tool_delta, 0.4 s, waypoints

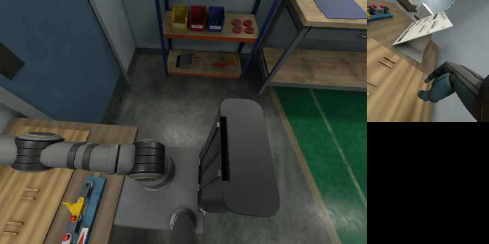R -685 473 18, 0 100 0, -34 0 -94, 13, tips 12 21 104, 12 58 106, 5 36 63. Base. Head -85 62. Camera 1489, 0 88 47, 100 0 0

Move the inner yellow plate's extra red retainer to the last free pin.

R593509501500500449499t500500500i500500500m500500500
